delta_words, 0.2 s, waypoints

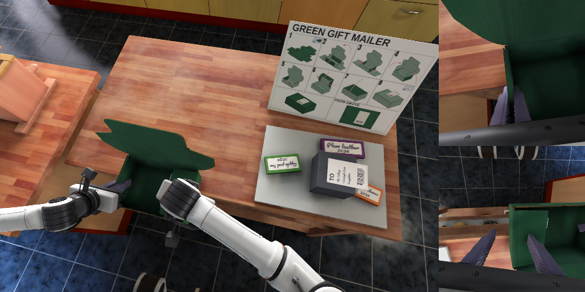R -121 690 116, -10 98 15, -91 -15 38, 73. L -353 744 185, 12 87 49, 97 0 -24, 9. Base. Camera 1614, -5 92 38, 100 5 0

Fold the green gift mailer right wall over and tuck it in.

R left 4 down 20 away 4 ccw 5 tipright 7 close 5 L right 1 tipaway 0 close 3 B500500500
